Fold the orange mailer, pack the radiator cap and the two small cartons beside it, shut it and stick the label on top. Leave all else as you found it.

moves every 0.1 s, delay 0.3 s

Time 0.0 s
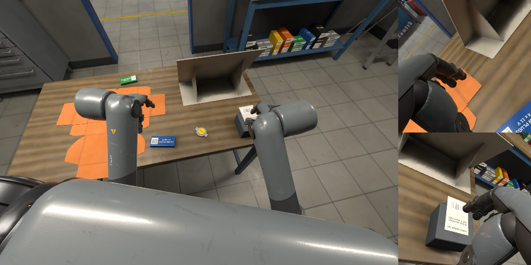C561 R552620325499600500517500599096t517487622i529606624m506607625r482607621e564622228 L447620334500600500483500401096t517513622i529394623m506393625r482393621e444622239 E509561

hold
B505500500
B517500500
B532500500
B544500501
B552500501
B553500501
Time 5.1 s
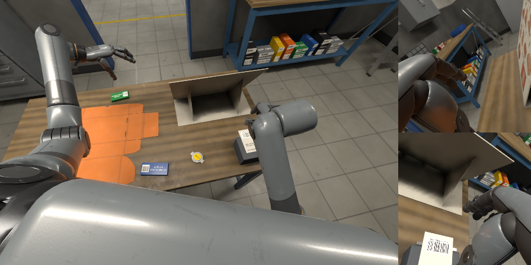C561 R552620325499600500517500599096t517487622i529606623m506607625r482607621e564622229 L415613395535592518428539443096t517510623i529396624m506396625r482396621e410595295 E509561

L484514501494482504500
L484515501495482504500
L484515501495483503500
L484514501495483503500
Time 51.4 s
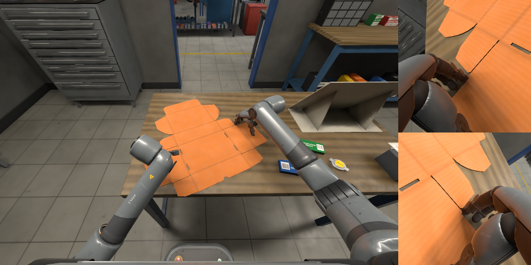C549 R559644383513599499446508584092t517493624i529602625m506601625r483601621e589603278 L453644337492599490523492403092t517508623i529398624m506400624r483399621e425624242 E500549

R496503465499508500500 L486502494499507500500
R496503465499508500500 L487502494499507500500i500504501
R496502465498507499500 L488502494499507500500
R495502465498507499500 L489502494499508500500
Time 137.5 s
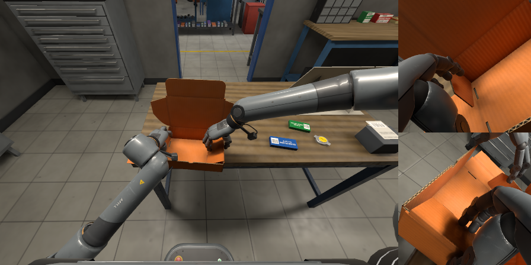C549 R519632345507600502400507501049t517513624i526577625m506579625r485572621e593531298 L464630343497599515493515401096t517520619i530388619m506380617r481388618e415621245 E500549

Lt500493502i500505502m500507504r500504502
Lt500493502
Lt500492502i500504502m500508503
Li500503501m500506502
L500503501t500494502i500503501m500506502
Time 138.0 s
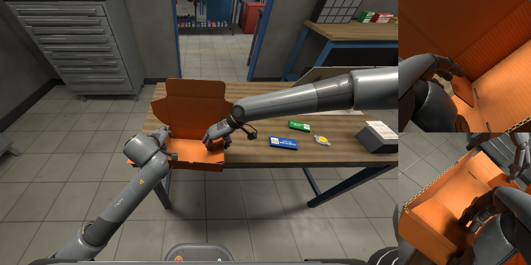C549 R519632345507600502400507501049t517513624i526578625m506578624r485572621e593531298 L464630343497599515493515401096t517517619i530390620m506381618r482389619e415621245 E500549

Lt500494501i500503501
Lt500493502i500503502m500506503r500501501
Lt500487504i500508504m500510505r501505501
Lt500487503m500510504
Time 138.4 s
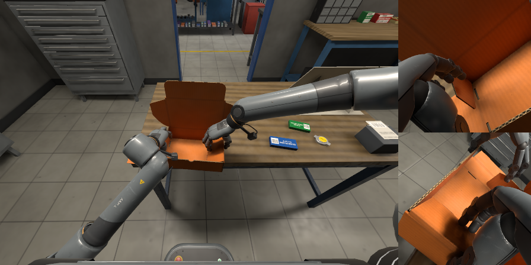C549 R519632345507600502400507502049t517513624i526578625m506578624r485572621e593531298 L464630343497599515493515401096t517511621i529395622m506385619r482392620e415621245 E500549

Lt501493502i500504502m500507503r500504500
Rt500504500i500498500m500499500 Lt501496501i501500500r500502500
R500504501500503499500t501508499i500496500m500498500 L500503501t501504499i501496498m500500501r500499499
R501509502499507498500 Lt500512497i501490496m500495498r499493498
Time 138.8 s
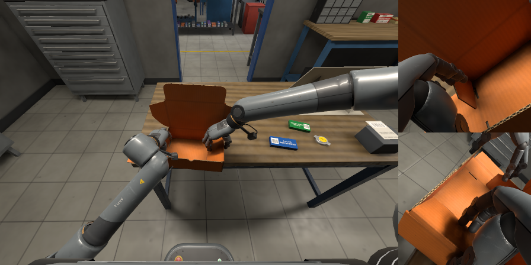C549 R519632345507600502400507502049t517513624i526578625m506578624r485572621e593531298 L464630343497599515493515401096t516507623i528400625m506389622r482395621e415621245 E500549

R501512503499509497500t500507499m500498500 L500501500t500516495i502484494m500492497r499489497
R502515503499509497500 Lt500514495m500493497r499491497
R503515503499505497500 Lm500496498
R504514502498502497500r500499499
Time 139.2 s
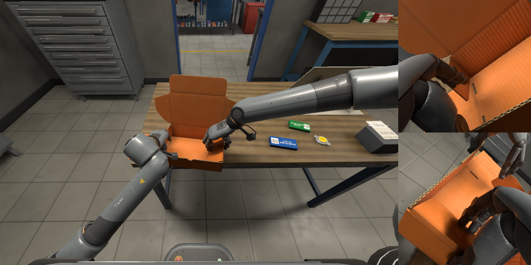C549 R519633346508600501401508506047t517514623i526577625m506577624r485572621e592530299 L464630343497599514493514401092t517506623i528401626m506393624r482396620e415621245 E500549

R505515502498501496500 Li500497498
R506515502
R507516501 Li500497498
R507517501
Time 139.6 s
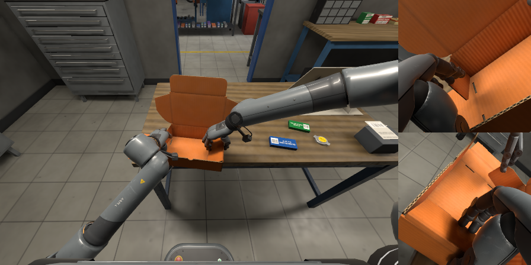C549 R519634347510599499401510514048t516512623i526576625m506577623r485572621e590528301 L464631343497599514493514401096t517519618i530390622m506386621r481387617e416621246 E500549

R507518501
R508519501
R509519501
R509520501
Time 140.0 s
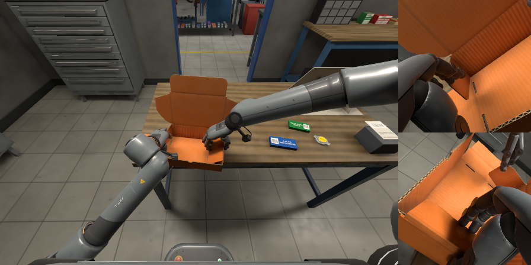C549 R519634347511599499402511514049t516512623i526576625m506577623r485572621e590528301 L464631343497599514493514401096t517520618i529391622m506386621r481387617e416621246 E500549

R509520501498501497500
R510521501r500501501
R510521501498501497500
R511521501
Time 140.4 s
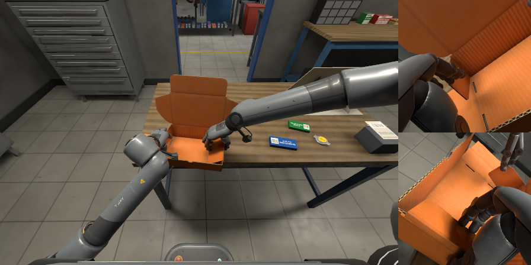C549 R519635347510600500401510514049t516512623i526577625m506577623r485572620e590529301 L464631343497599514493514401096t517520618i529391622m506386621r481387617e416621246 E500549

R511521501
R511521501497501496500
R511522501
R512522501497501496500
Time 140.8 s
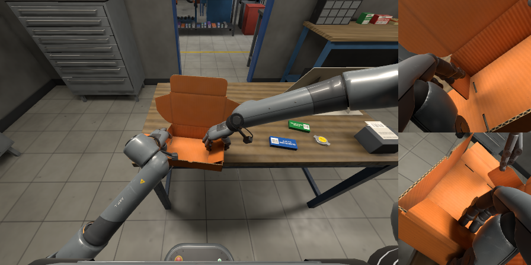C549 R520635348508600501401508514050t516512623i526578625m506578623r485573621e591530301 L464631344497599514493514401096t517520618i529391622m506386621r481387617e416621246 E500549

hold
R512522500497501496500
R513522500497501497500
R513523500497501497500
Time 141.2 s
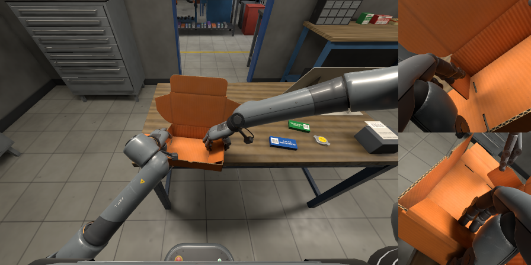C549 R520636348507600501401507514049t517513623i526578625m506579623r485574621e592531301 L464630344497599514493514401096t517520618i529391622m506386621r481387617e416621246 E500549

R513523500497501498500
R513523500497501498500
R513523500497501497500
R514523500497501497500r500499500
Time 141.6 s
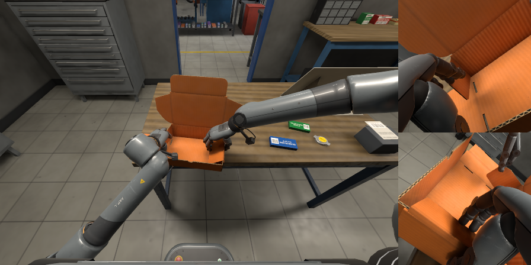C549 R521636348505600502401505514049t517514623i526579625m506580623r485575621e594532300 L464631344497599514493514401096t517520618i529391622m506386621r481387617e416621246 E500549

R514523500497502498500
R514523500497502498500
R514522500496501497500r500499500
R514522500496501497500
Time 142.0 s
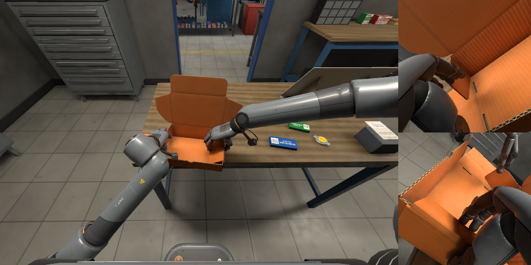C549 R521636348501600503401501513049t517515623i527580625m506580623r485576621e597535298 L464630344497599514493514401096t517520618i529391622m506386621r481387617e416621246 E500549

R512521499497501498500r500499500
R512521499497501498500
R512521499497501498500
hold
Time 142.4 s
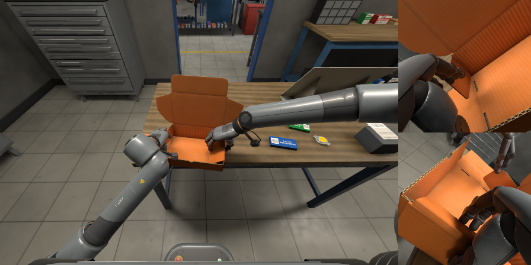C549 R522637347497600503401496514049t517517623i527581625m506582624r485578621e600537296 L464631343497599514493514401096t517520618i529391622m506386621r481387617e416621246 E500549

R511520499497501496500r500499500
hold
hold
Rr500499500
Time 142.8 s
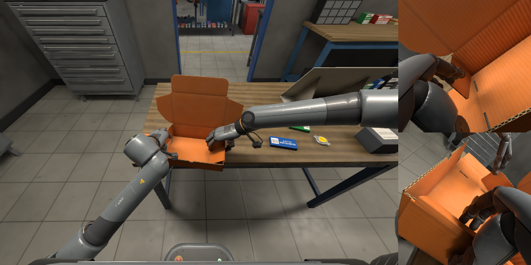C549 R522637347493600503401493514048t517518623i527582625m506583624r485579621e602540295 L464631343497599514493514401096t517520618i529391622m506386621r481387617e416621246 E500549

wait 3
L502501503
L503502504
L504503505
hold
hold
R510518500 L502500503t500499500i500498498m500501500r500501501
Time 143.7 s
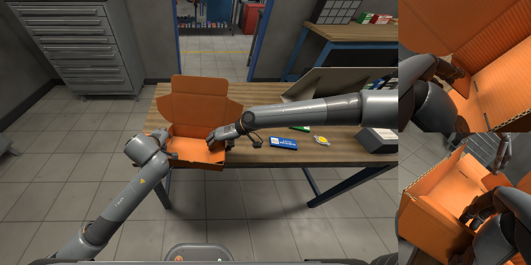C549 R523637347493600503401492514048t517518623i527582625m506583624r485579621e602540295 L464631344497599514493514401096t517520618i529390622m506386621r481387617e416621246 E500549

R505509500499500498500t500501500i500496500m500496500e495497504 L502494503t500505498i501492495m500495497r499495497
R501501500500500500500t500501500i500499500m500499500r500499500 L501488503t500511495i501491493m500489492r499492494
R498498500t500501500i500501500m500501500r500501500 L501488505498501500500t500513492i502483487m500488491r499487490
R498498500t500502500 L500491506496502500500t500510493m500490492r499490492
